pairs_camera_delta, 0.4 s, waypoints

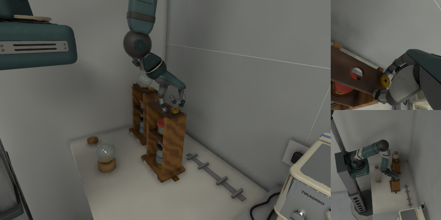R 22 -7 616, -3 91 41, 95 -10 29, 21, tips 16 24 124, 16 76 126, 7 43 74. Base. Camera 540, 4 -91 -41

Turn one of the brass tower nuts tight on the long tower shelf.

position x=+22 y=+9 z=-17 rotation rx=-0.2 ry=+2.9 rz=+1.9 grip=-3 thumb thumb_x=+0 thumb_y=+0 thumb_z=+0 index index_x=-1 index_y=-8 index_z=-1 middle middle_x=+0 middle_y=+0 middle_z=+0 | base forward=+0 left=+0 turn_left=-0.1
